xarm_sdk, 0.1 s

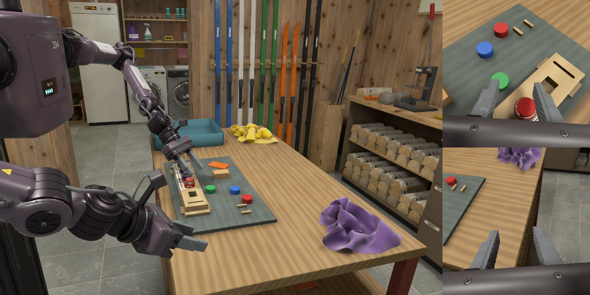R 485 -292 1034, 71 42 -57, 50 -86 -1, 45. L 477 171 965, 61 -42 -68, -58 -81 -3, 45. Base. Camera 505 -786 1414, 6 93 -36, 100 -6 1
right.set_servo_cartesian([484.6, -291.8, 1033.6, -179.5, -55.1, 29.9])
right.set_gripper_position(351)
left.set_servo_cartesian([476.7, 171.5, 965.1, -177.7, -47.4, -37.4])
left.set_gripper_position(351)
base.move(0.0, 0.0, 0.0)

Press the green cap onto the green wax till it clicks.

right.set_servo_cartesian([484.2, -291.7, 1033.7, -179.5, -55.1, 29.9])
left.set_servo_cartesian([487.5, 173.9, 964.6, -179.2, -46.8, -47.3])
left.set_gripper_position(352)
